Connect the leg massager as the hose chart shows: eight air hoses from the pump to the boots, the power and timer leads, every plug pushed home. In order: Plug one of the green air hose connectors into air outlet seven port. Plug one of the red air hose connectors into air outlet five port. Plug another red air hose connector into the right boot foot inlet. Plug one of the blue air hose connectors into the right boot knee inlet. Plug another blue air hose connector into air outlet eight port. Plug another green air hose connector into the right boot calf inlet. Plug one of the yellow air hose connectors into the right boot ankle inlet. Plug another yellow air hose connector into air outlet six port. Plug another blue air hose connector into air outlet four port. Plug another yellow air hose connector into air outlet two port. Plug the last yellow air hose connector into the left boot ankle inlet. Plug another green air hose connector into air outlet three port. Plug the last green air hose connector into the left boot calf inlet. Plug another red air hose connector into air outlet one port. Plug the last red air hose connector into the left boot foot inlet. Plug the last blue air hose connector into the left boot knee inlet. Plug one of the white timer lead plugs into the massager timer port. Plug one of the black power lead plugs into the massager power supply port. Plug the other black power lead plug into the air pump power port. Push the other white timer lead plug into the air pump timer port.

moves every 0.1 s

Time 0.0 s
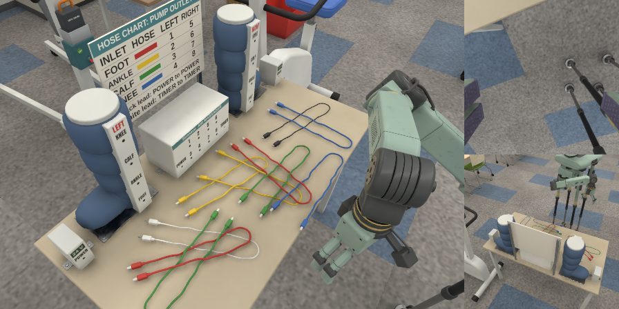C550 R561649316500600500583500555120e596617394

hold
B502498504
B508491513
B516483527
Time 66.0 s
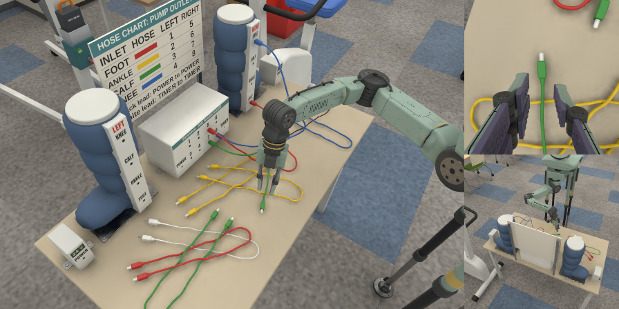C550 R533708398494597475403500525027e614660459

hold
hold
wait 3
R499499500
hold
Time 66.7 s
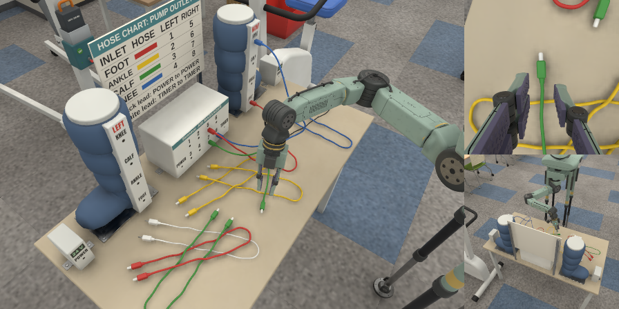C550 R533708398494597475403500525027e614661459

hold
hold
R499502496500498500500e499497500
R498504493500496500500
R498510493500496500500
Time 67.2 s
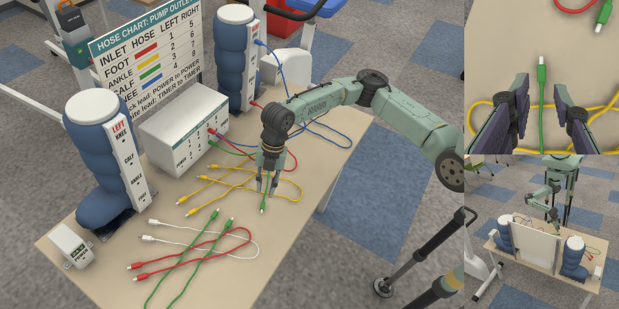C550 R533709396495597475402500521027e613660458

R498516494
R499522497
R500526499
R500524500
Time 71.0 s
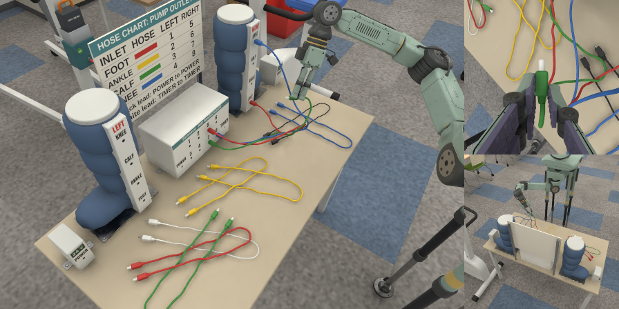C550 R560666463472586458498544590013e659644467

R523478557490533502500e532498496
R520480558490532503500e525498496
R509485558491529504500e512498498
R497492557493525504500e497498501
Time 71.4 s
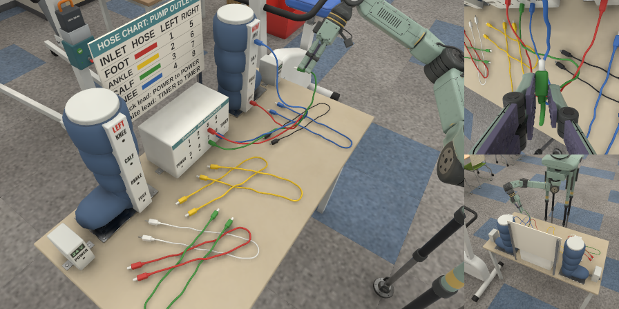C550 R568657488449578464535557574013e670644465

R481502550496517502500e478499503
R468510542499510501500e461499505
R459515535500505501500e450500504
R457517526e448500501
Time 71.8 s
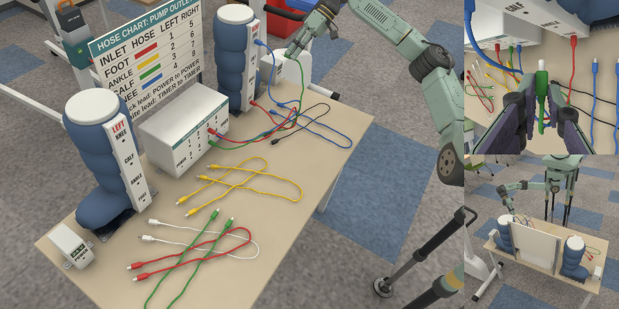C550 R557660507441575469546562564013e655643467

R459518510e458501499
R462517496
R467514484
R474511478
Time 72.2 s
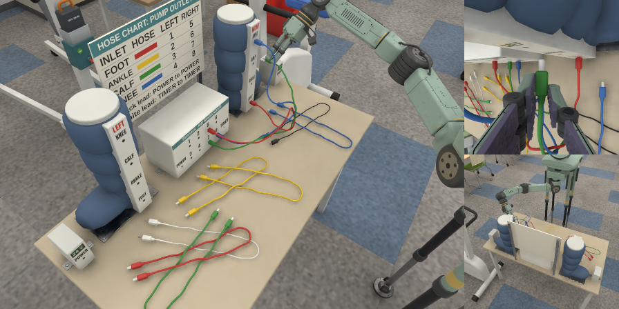C550 R542667507441575470546562564013e642645466

R484507482
R492503490
R497501496
hold
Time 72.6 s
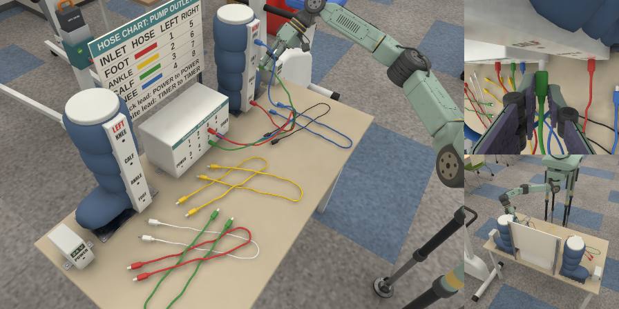C550 R537669502441575471546561564013e642647467

hold
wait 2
R499500501
R496500503
R493500505500499501500
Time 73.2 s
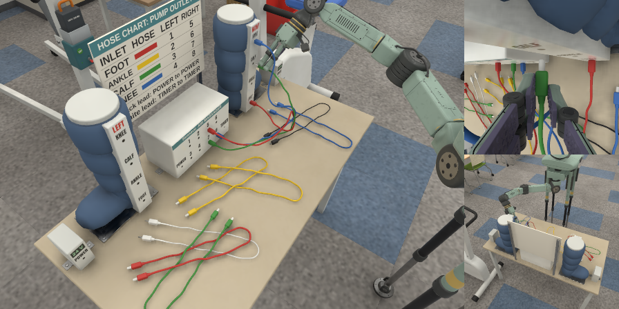C550 R537669503441575470546562564013e641647466

R490500506
R490500508501500500500
R490500507
R491500506
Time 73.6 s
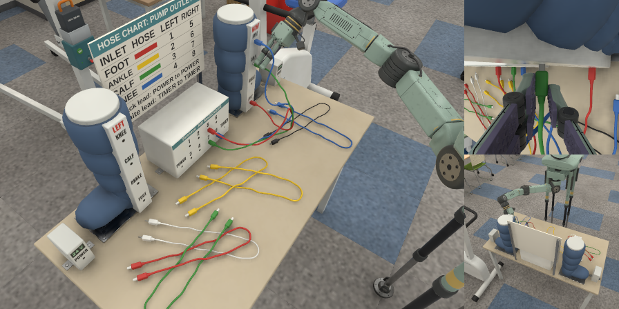C550 R533669505442575469545561565013e634646465

R492500505
R493500505
hold
hold
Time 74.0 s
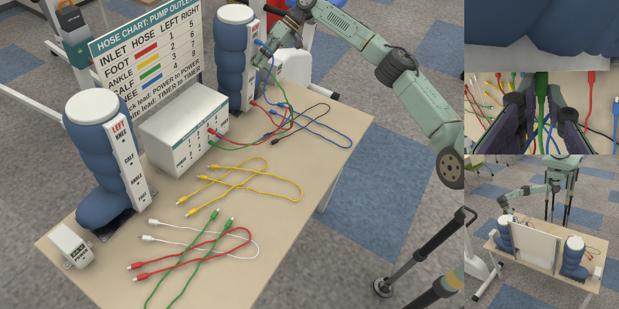C550 R532669506442575469545561565013e631645464

R498500502
R499500501
R500500500
R501500499
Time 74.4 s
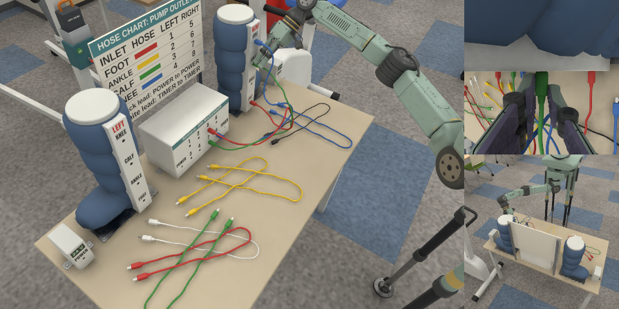C550 R532669506441575470545561565013e632646465

hold
R501500499
hold
hold
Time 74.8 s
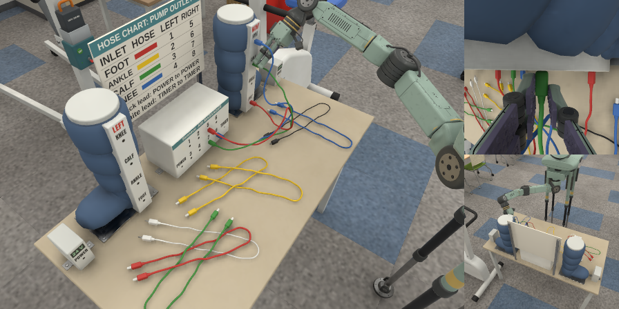C550 R532669506441575471545561565013e633646465

R501500499499500500514
hold
hold
R501500500
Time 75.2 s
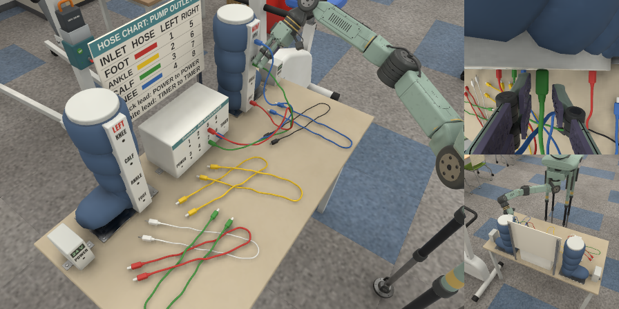C550 R532669506440575470545562564027e633646465

hold
hold
R501500500
R504499498
R512497494e519497504
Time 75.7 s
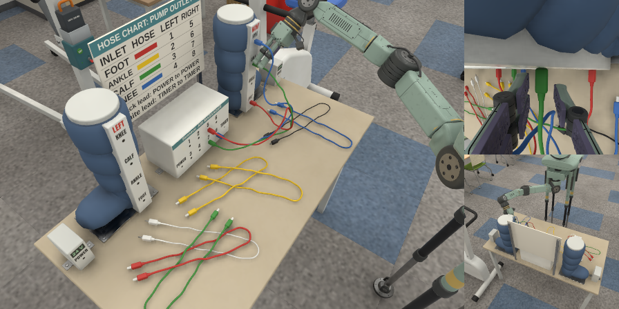C550 R533669505441575470545562564027e635646465

R523495489
R535492483
R547489477e559505503
R555487473e566502498
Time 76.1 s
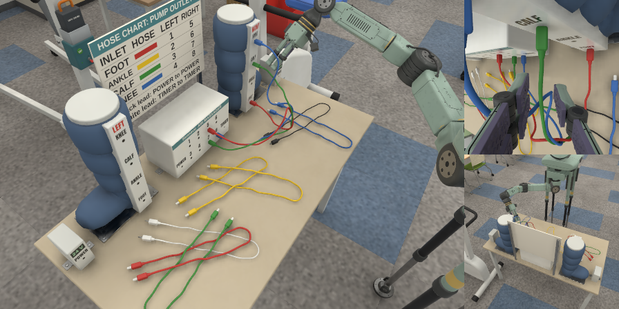C550 R546666499440575471546561564027e654647467

R559487470e566500493
R550490470500498499500
R537494472501497498500
R514501472502495497500
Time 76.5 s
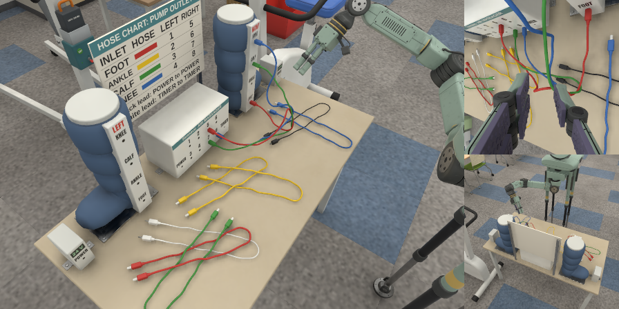C550 R567662486441576472545560566027e678648464

R491509470504492495500e495495501
R472516466507490493500e477488505
R461519463509489492500e463487507
R456521461510489492500e456486506
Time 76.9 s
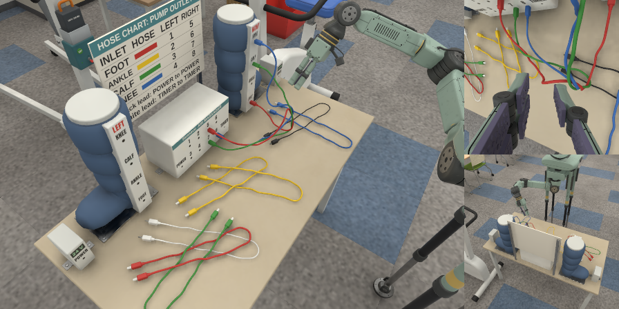C550 R558667472452583472541549577027e670644465

R453522458511489493500e452485504
R454522459511489493500e449486501
R455522459511489494500e446488498
R455522460511489494500e444489494
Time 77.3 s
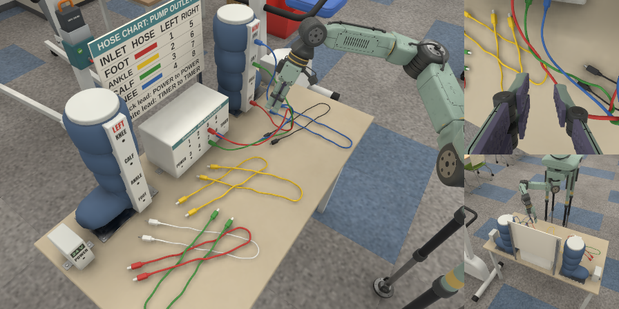C550 R538677455466592479532532589027e648638466

R455522460512489495500e442490490
R454522459512489495500e441493486
R455523459513490496500e440494481
R456523462512490497500e444496478
